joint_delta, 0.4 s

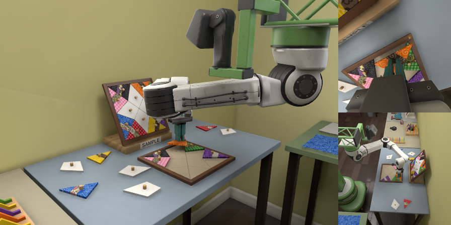R joints -50 83 93 102 -83 -89 -35, 773 -22 894, 0 0 -100, -30 -95 0, 9. Torso joints 379. Base. Camera 70 769 1290, 67 -69 -26, -72 -70 0

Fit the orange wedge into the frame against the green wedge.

R494492509488511508534491 B500500500
